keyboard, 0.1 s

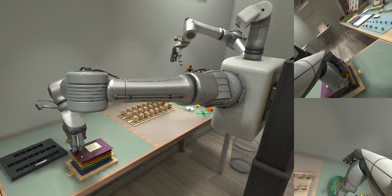R 210 251 1353, 0 100 0, -31 -1 95, 104, tips 9 -10 133, 25 112 135, 7 113 135, -11 113 131. L -261 474 658, 1 100 1, -72 0 70, 17, tips 16 -33 134, 26 -65 135, 7 -68 135, -11 -46 60. Base. Camera 569, 2 36 93, 100 -5 0

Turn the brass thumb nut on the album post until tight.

L> e6 x15
